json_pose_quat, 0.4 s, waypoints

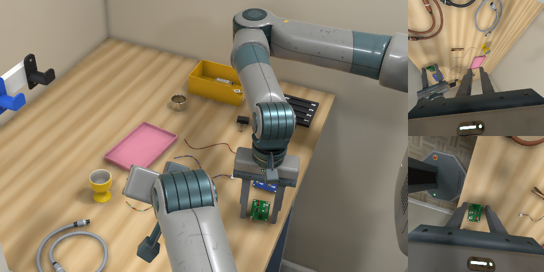R 395 -9 13, 0 0 -100, 100 6 0, 56. L 568 179 221, 39 -65 -65, 92 20 35, 22. Camera 339 811 886, 18 -76 -63, -97 -26 4
{"right": {"position": [0.395, -0.009, 0.013], "rotation": [0.003, 0.686, 0.728, 0.000], "gripper": 0.056}, "left": {"position": [0.568, 0.179, 0.221], "rotation": [0.403, 0.622, 0.662, -0.115], "gripper": 0.022}}

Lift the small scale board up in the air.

{"right": {"position": [0.395, -0.009, 0.012], "rotation": [-0.002, 0.688, 0.725, 0.000], "gripper": 0.016}, "left": {"position": [0.568, 0.178, 0.221], "rotation": [0.402, 0.620, 0.664, -0.115]}}
